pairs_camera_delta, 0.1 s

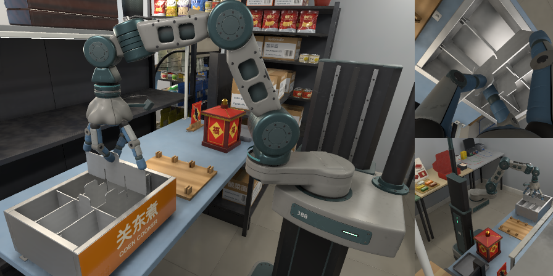R -250 46 673, -6 93 35, -46 29 -84, 0, tips 0 -7 156, 98 0 156, 0 7 157, -98 0 155. Base. Camera 521, 5 -93 -37

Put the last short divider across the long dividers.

position x=-1 y=+13 z=+5 rotation rx=+0.0 ry=-0.1 rz=+0.1 thumb thumb_x=+0 thumb_y=+25 thumb_z=-19 index index_x=+1 index_y=+0 index_z=-1 middle middle_x=+0 middle_y=-40 middle_z=-36 ring ring_x=+0 ring_y=+0 ring_z=+0 | base forward=+0 left=+0 turn_left=+0.0
